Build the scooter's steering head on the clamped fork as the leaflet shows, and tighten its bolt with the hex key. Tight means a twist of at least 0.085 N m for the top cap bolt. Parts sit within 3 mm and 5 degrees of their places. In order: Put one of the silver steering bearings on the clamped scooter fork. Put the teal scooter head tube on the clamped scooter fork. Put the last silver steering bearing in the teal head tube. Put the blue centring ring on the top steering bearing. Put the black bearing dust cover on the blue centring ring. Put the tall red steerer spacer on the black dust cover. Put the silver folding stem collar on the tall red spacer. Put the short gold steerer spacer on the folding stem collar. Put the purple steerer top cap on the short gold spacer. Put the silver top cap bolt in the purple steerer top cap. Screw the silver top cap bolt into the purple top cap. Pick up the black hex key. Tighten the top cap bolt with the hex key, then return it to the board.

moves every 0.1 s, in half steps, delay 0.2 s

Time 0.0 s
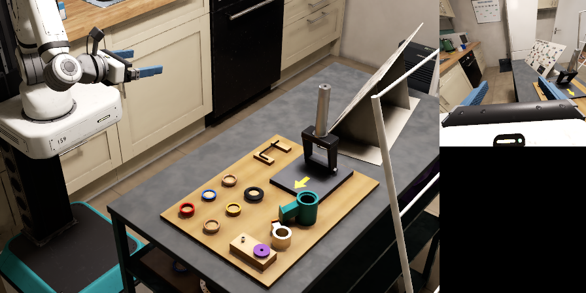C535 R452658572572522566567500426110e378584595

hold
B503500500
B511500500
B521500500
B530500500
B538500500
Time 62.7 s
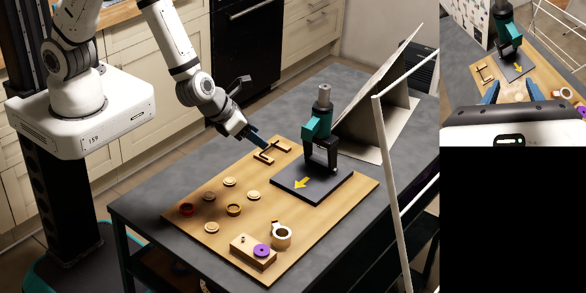C535 R520696535565573521530500405056e441577557

R414552464500506502500
R414552464500506502500
R414552464500506502500
R414550464500504502500
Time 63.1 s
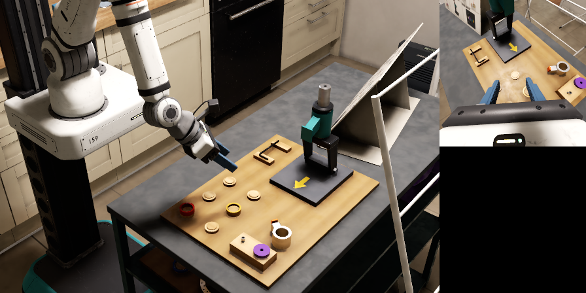C535 R504706528565574518527500404056e438579548

R416550464499504504500
R423546468499504504500
R434538474500504502500
R453528482500504502500
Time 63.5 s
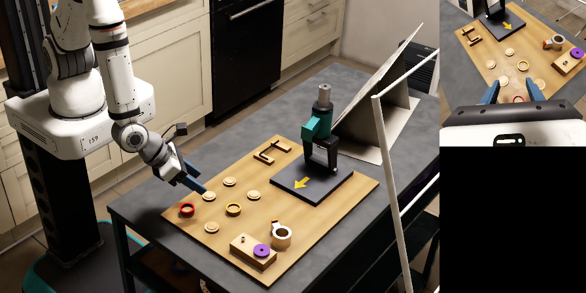C535 R483718520564575515523500403056e433584535

R470518488
R487508493
hold
hold
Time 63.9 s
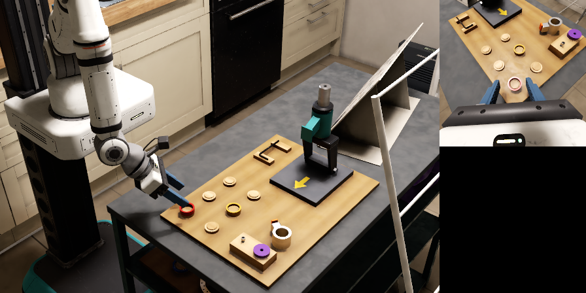C535 R474724516564575514521500402056e428589527

hold
R504506501
R508514502
R512524500500502500500
R515530499
R514534501
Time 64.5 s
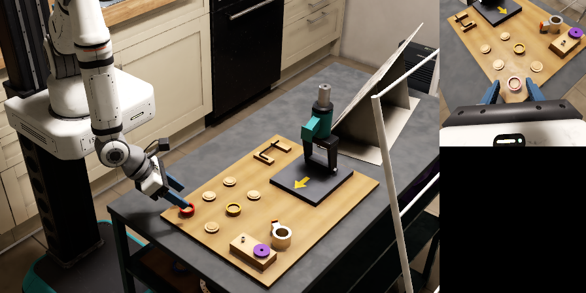C535 R475725516564576514521500402056e429590526

R510532500
R504522501
R500512500
R500506500
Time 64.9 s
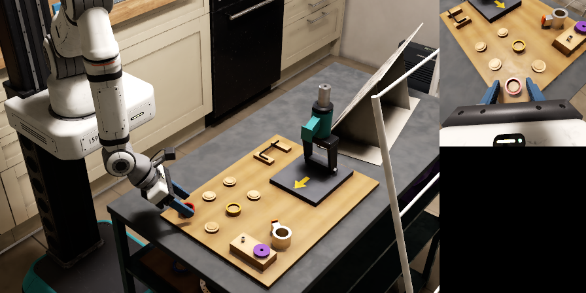C535 R478732516564576513520500402056e433596522

hold
hold
R500498502500500498460
R500498502500500498460
